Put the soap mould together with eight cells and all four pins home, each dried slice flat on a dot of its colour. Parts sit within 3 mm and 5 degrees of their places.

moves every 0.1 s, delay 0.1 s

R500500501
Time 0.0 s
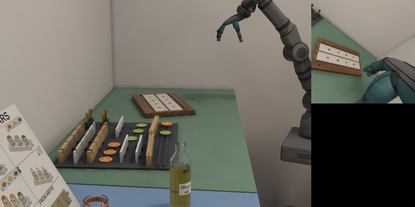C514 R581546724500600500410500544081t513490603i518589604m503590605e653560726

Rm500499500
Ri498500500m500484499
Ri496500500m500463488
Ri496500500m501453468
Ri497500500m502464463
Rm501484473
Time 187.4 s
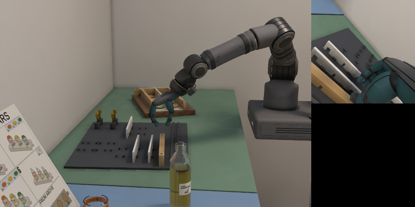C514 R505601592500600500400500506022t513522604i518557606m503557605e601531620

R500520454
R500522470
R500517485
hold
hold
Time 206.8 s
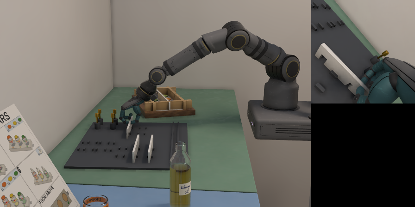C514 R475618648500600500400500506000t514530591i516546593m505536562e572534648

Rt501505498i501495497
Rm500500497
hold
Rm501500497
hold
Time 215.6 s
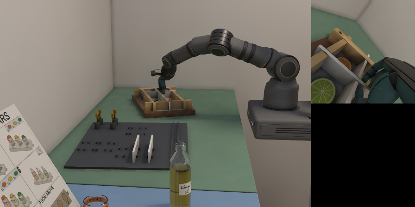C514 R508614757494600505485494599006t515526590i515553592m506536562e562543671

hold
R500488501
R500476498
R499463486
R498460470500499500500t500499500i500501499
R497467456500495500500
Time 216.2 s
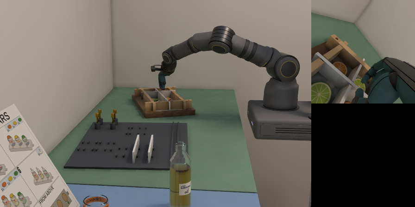C514 R508605754494600505484494599006t515526590i515553592m506536562e565538667

R496478446500489499500
R496488438500483499500e522475462
R495493433500479498500e526475463
R495497428499479498500e528477464
R495499425499479498500e529480466
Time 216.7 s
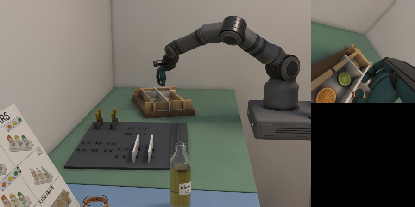C514 R506599730494600504465494593007t514525590i515554591m506536562e573529653

R494500424499481498500e529484467
R494500423500481499500
R494500423500482499500
R494500423500482499500
R494500423499482498500
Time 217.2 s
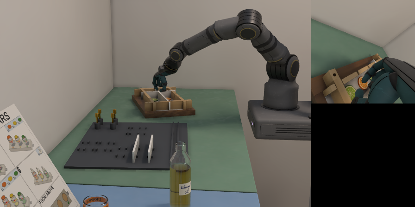C514 R504599700495600503442495581007t514525590i515554591m506536562e585523641

R494500423499482498500
R494499423499482498500
R494500423500482499500
R494500423500481499500
R494500423500481499500
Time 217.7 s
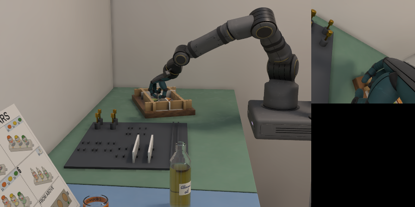C514 R502599670496600502424496565007t514525590i515554591m506536562e594522633

R494500423499481499500
R494499423499482499500
R494500423499482499500
R494500423500482499500
R494500423500481499500e504511487
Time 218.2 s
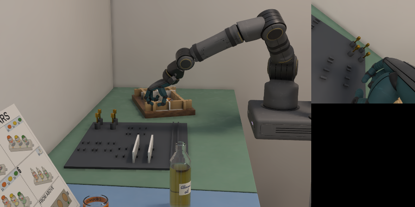C514 R500599640497600501410497544007t514525590i515554591m506536562e598524628

R494500424500481499500e501512489
R495501428499479498500e497510493
R495502433499477498500
R495503438499478498500
R495506441499480499500
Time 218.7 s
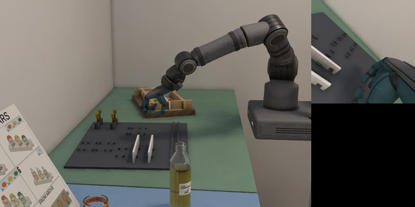C514 R498600612500600501402499518007t514525590i515554591m506536562e597528625

R495514442
R496521445499492500500
R497526458
R498526473
R499519488
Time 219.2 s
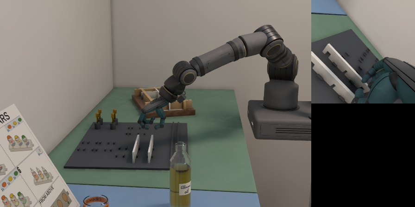C514 R496607592500600500400500506007t514525590i515554591m506536562e593538621

hold
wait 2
R500500501
hold
R500500501
R499505501
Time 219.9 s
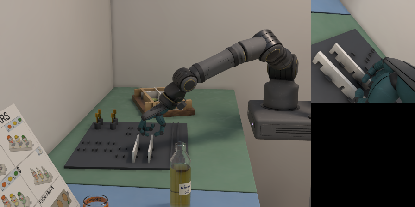C514 R496610591500600500400500506007t514525590i515554591m506536562e592540620

R498511501
R498515501
R498515501
R499514501
R500513501
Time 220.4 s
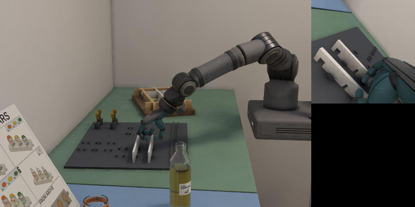C514 R496615591500600500400500506007t514525590i515554591m506536562e591542619

hold
hold
hold
Rt500503500i500498500
R500500500t500505500i500496500
Ri500496500
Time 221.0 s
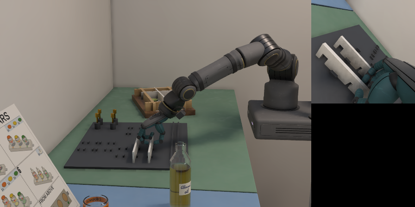C514 R496617591500600500400500506006t515526590i515553591m506536562e591543619

Ri500496500
Rt500502500i500496500
Rt500502500i500496500
Rt500503500i500495500
Rt500499500i500499500
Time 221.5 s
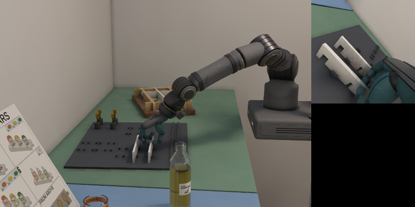C514 R496618591500600500400500506000t515531591i515547592m506536562e591543619

Rt500501498i500498498m500500499
Rt501503497i501497497m500500497
hold
Rt501504499i501497499m500500497
Rm500500497
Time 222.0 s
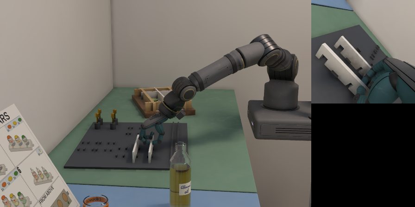C514 R496618591500600500400500506000t515531589i516546591m506536560e591543619

hold
Rm500500497
Ri500496498
hold
R500498501m500500498
R500493501
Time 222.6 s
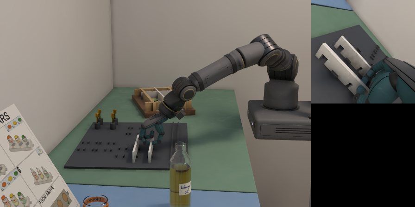C514 R496618591500600500400500506000t515531590i516546591m506536556e591543619

R500486501
R500473501m500501499
R500461503
R501449510
R502444521500501500500
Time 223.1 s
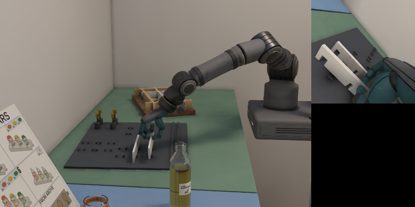C514 R496610591500600500400500506000t515531590i516546591m506537554e592538621

R504451537500504500500
R505464551500508500500e516470513
R506478560500514500500
R507487565500520500500
R508493569500522500500
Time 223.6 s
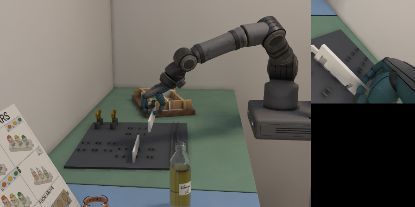C514 R497594607499600500401499514000t515531590i516546591m506537554e598527625

R508496574501523500500
R508498577501521500500
R509499579501521499500
R509499579500520500500
R509500579500520500500
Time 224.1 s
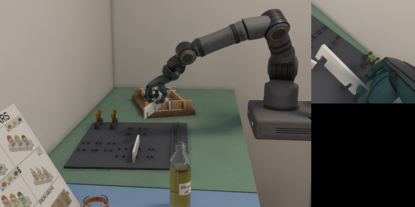C514 R500593635499600500409499542000t515531590i516546591m506537554e600522629

R508500578500519500500
R509500579501519500500
R509499578501519500500
R509499579501519500500e486500510
R509499578500519500500
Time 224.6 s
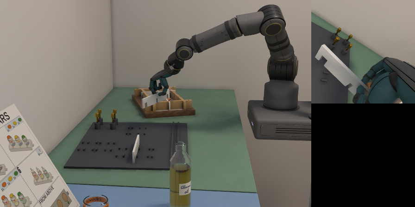C514 R503593665499600500423499564000t515531590i516546591m506537554e597520634

R508500578500519500500
R508500578500520500500
R508500578500520500500
R509500578500520500500
R509499578501520500500
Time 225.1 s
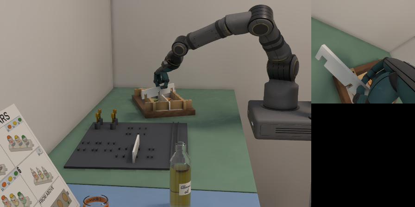C514 R506593695499600500442499582000t515531590i516546591m506537554e588521640

R509500576501521500500
R508501572501523500500
R507503566500523501500
R507505561500521501500
R507511559500515501500
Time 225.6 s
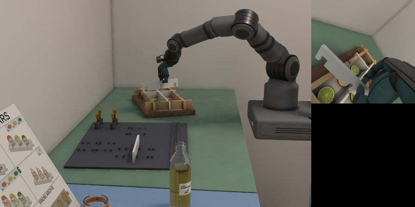C514 R509593723499600501469499595000t515531590i516546591m506537554e576526650

R507516557
R505522544
R503524528
R501518512
R501511504
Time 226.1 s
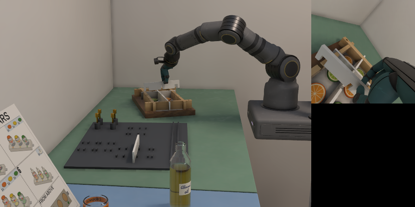C514 R511600741499600501478499598000t515531590i516546591m506537554e570531660

hold
hold
hold
hold
R500501500501500501500
R499502500501499503500
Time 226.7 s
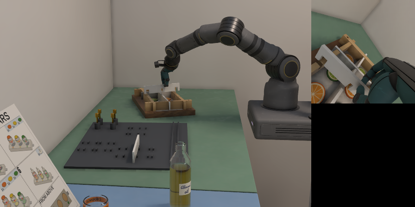C514 R511602741499600501478499598000t515531590i516546591m506537554e570531660

R499504500502499504500
R499505500501499504500
R500507500
R500508500500500502500
R500509500
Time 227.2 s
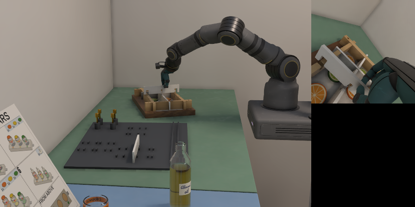C514 R511604741495600502477496597000t515531590i516546591m506537554e570531659

R500508501
R500506501
hold
hold
hold
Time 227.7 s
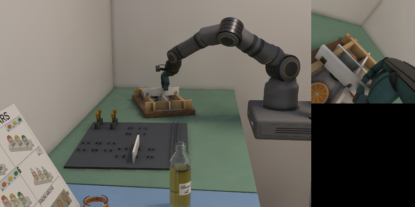C514 R511607741494600502478496597000t515531590i516546591m506537554e569532659

hold
R500503500505500501500
R500505500509500502500
R501507499510500503500
R501507500508500502500
R501505499
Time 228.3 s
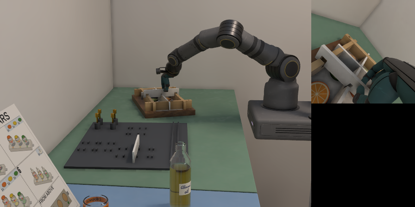C514 R511608741492599510478488597000t515531590i516546591m506537554e569535655

R500503499
R500501499500500500500
R500502499498500500500
R500504501495500499500
R500505502492500498500t499503499
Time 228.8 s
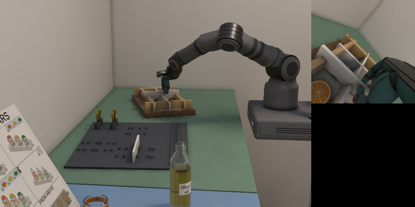C514 R511609741491599512478487597000t515531590i516546591m506537554e568536654

R500509503491500498500
R500510502
R500510501
R500508501498500500500
hold
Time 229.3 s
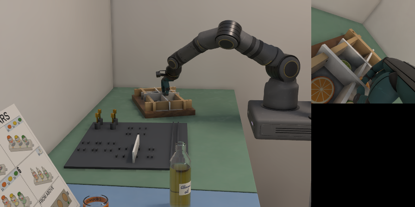C514 R511613741493600504478495597000t514531590i516546591m506537554e568535659

R500503501
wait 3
Rt500501500i500499500
Rt500499500i500501500
Rt500498500
Rt500498500i500502500
Rt500497500i500503500
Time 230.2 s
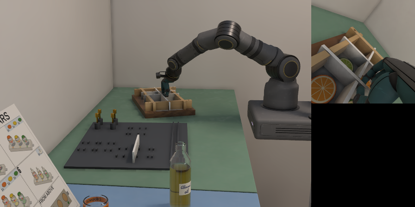C514 R511614741493600503478496597000t514530590i516547591m506537554e567535660

Rt500496500i499504500
Rt500498500i499504500m500499503
Rt500499500m500500505
Ri500502500m500499506
Rm499500505
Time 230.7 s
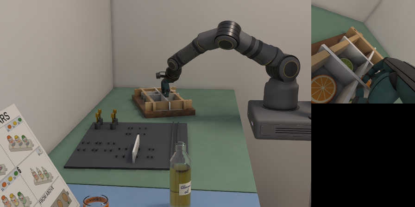C514 R511614741493600503478496597005t514527590i515552592m506537557e567535660

Rm499500504
hold
hold
R500488500
R500476498e506492493
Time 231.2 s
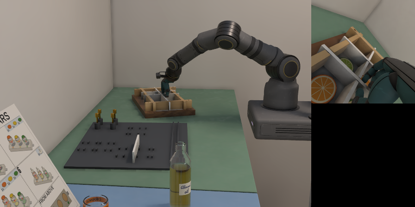C514 R511614741493600503478496597006t514526590i515553592m505536562e567535660

R497464486
R494461472500499500500t501499500i500501500
R492467457500494499500
R490478447500489499500t500499500
R489488440500483499500t500499500
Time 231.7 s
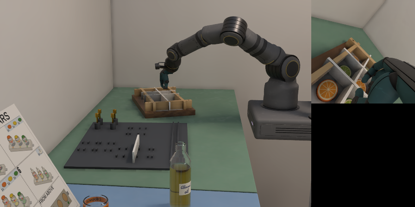C514 R509601730493600503473496596007t515526590i515554592m505536562e573529652

R488494435500479499500
R487497430500478498500
R486498427500478498500
R486499425500480498500
R486499425500481499500
